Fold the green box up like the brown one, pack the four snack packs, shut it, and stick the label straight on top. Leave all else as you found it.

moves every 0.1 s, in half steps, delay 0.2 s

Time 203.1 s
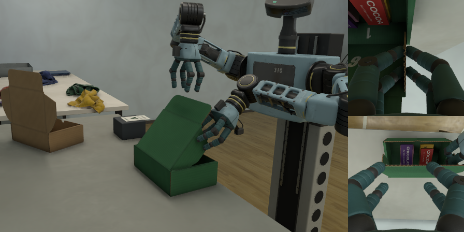C514 R511536502497600499551501414060t519462631i519538631m481538631r481462631e510500579 L521570467434564461550499413000t519505631i519492631m481492630r481505630e609540432

R512554487 L507492507t500510500i500492500m500492500r500509500
R504536498 L521482516t500511500i500492500m500491500
L535468523t500507500i500496500m500495500r500506501
L544464528t500502500m500499500e503504500
L548468503t500499500e528504493
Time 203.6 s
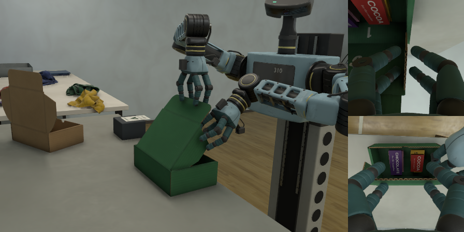C514 R516545496500600500551500414060t519462631i519538631m481538631r481462631e513502571 L523569468434564461550499413016t519516631i519484631m481483631r481514630e609540432

L552480466502500494500i500501500m500500501r500499500
L543488424512500484500t500498500m500502500r500499500
L529492400522502469500t500495498i500508497m500507498r500493497
R506506505 L495498394535504464500t500497500i500503500m500504500r500498500
R515518510 L456510399543508466500t500495498i500508497m500507497r500493497
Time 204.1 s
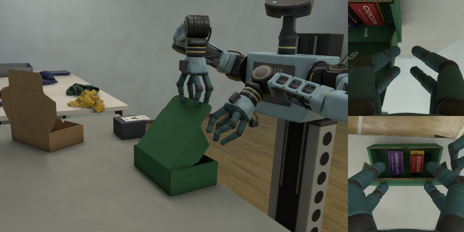C514 R516546496500600500551500414060t519462631i519538631m481538631r481462631e512503572 L532564463437568463550500413015t519515631i519484631m481483631r481515631e617539429

R521528516 L422520404548512473500t500502501i500498501m500498501r500502501
R525532517 L406528407550512477500t500497499i500505498m500506498r500495498
R527534518 L397534417547512480500t500498501i500501502m500501502r500499502e417506515
R528534520 L390540432543512482500m500502501e391506527
R528534520 L386548466533510484500t500497501i500501502m500502502r500499502e371508541
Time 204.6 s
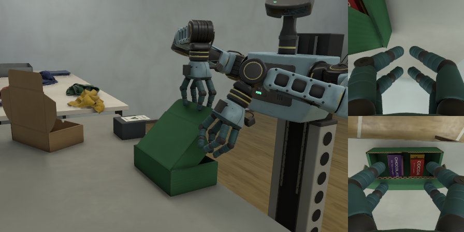C514 R519550498500600500551500414060t519462631i519538631m481538631r481462631e511503573 L522568443453588491545515412006t519512630i519490629m481489630r481510629e621537429

R530534521 L384554504523508483500t500496501i500504501m500504501r500497501
R524528518 L386558538515504486500t500495500i500505500m500504500r500495500
L390558558511504488500t500497499i500505498m500505498r500495498
L401552573508502491500t500489494i500517491m500517491r500483491
L417544584508502494500t500488494i500519490m500519491r500482491
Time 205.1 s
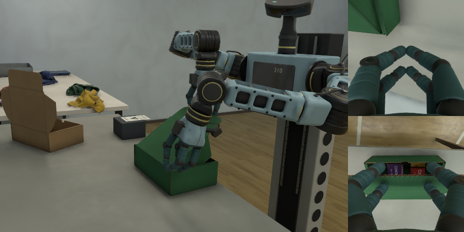C514 R524556501500600500551500414060t519462631i519538631m481538631r481462631e509505576 L499578439465592514543529414000t519507632i519493632m481493631r481507631e597538437

L429536595508502497500t500495498i500508497m500508497r500492497
R503500503 L440530601510502501500t500497499i500505498m500505498r500495498
L445526604511502502500t500498499i500504498m500504498r500496498
L448526604511502502500
L460520585510502501500
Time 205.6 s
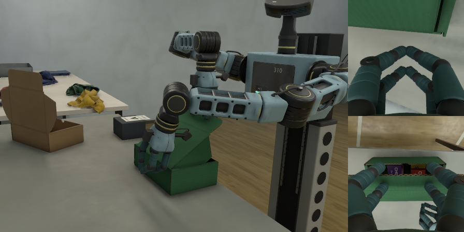C514 R525557501500600500551500414060t519462631i519538631m481539631r481462631e509505576 L483586456468592521542534416000t519506631i519494631m481494631r481506631e578539452

L476512554m500504498r500496498
hold
Lt500498499
Rm500499501 Li500504498
hold
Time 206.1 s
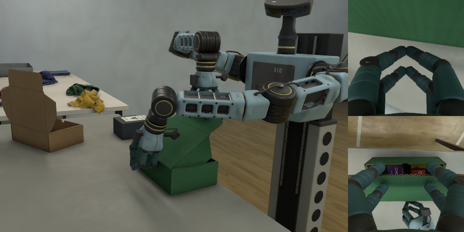C514 R525557501500600500551500414060t519462631i519538631m481539631r481462631e509505576 L476590469468591527541539418000t519506631i519494631m481494631r481506631e570539463

hold
Rm500499500
hold
L506498502
Rm500499499
hold
L504498501t500498499r500497498
Lm500503498
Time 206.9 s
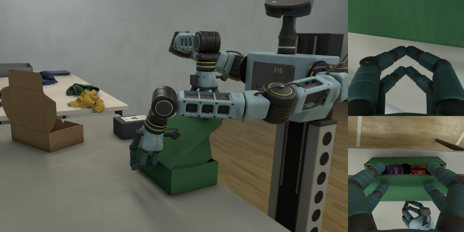C514 R525557501500600500551500414060t519462631i519538631m481538631r481462631e509505576 L476590469468591526541539418000t519507631i519494631m481494631r481506631e570540463

Rm500501500
R503504503504500496500 L506498502
R510520506514500475500 L509498505
R519536512528500453500r500500501 L516500509
R524552516537500437500 L520500510500498500500i500503498
R528556520542500431500e506558451 L520502510
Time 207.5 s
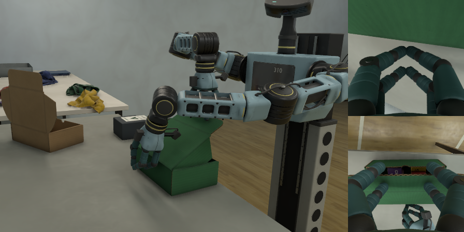C514 R526558502506600504551500414060t519462631i519538631m481538631r481462631e509506575 L477590469468591526541538417000t519507631i519494631m481493630r481506630e571540462

R532550521539500435500e511540454 L516500509
R535540523532500446500e513522464
R537532522520500462500e509512478
R532528521511500478500e502508491
R519522512504500493500
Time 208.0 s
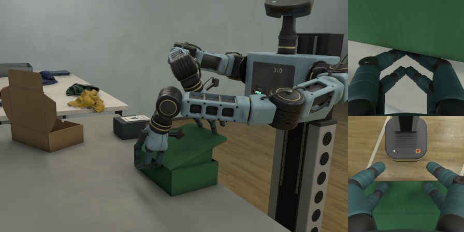C514 R532568506547584528551500414060t519462631i519538631m481538631r481462632e510516567 L480590471468591526542538418000t519507630i519493630m481493630r481506630e574542458

R506514505499500501500
R496508499496500507500
R491504498492500512500r500500499
R493504496488500519500
R491504495483500525500 Lt500491495i500515492m500515492r500485492
